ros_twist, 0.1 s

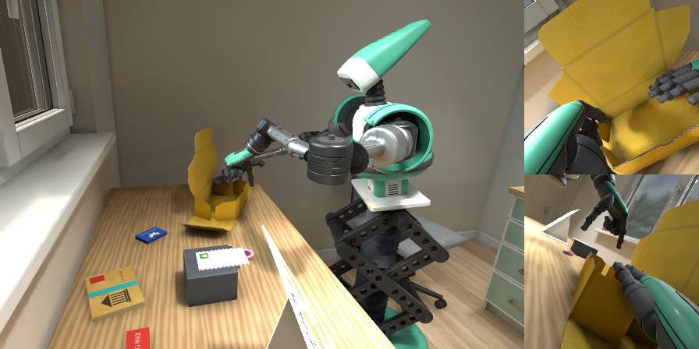R 543 -101 12, -2 62 -78, 29 75 59, 28, tips 52 105 74, 26 144 97, 4 154 102, -18 145 97, -40 123 86. L 515 73 132, 0 -13 -99, -100 7 -1, 62, tips 15 5 125, 15 -99 126, 6 -44 74, -10 -40 66, -22 -39 59. Base. Camera 407 1104 495, 2 -95 -31, -100 -3 5

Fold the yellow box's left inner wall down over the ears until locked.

right_twist: {linear: {x: 0.000, y: 0.000, z: 0.000}, angular: {x: 0.00, y: 0.00, z: 0.00}}
right_gripper: {position: 0.030}
right_thumb: {thumb_x: 0.000, thumb_y: 0.000, thumb_z: 0.000}
right_index: {index_x: 0.000, index_y: 0.000, index_z: 0.000}
right_middle: {middle_x: 0.000, middle_y: 0.000, middle_z: 0.000}
right_ring: {ring_x: 0.000, ring_y: 0.000, ring_z: 0.000}
right_little: {little_x: 0.000, little_y: 0.000, little_z: 0.000}
left_twist: {linear: {x: 0.126, y: 0.187, z: -0.044}, angular: {x: -0.39, y: 0.05, z: -0.15}}
left_gripper: {position: 0.061}
left_thumb: {thumb_x: 0.000, thumb_y: 0.000, thumb_z: 0.000}
left_index: {index_x: 0.000, index_y: 0.000, index_z: 0.000}
left_middle: {middle_x: 0.000, middle_y: 0.000, middle_z: 0.000}
left_ring: {ring_x: 0.000, ring_y: 0.000, ring_z: 0.000}
left_little: {little_x: 0.000, little_y: 0.000, little_z: 0.000}
cmd_vel: {linear: {x: 0.000, y: 0.000}, angular: {z: 0.00}}
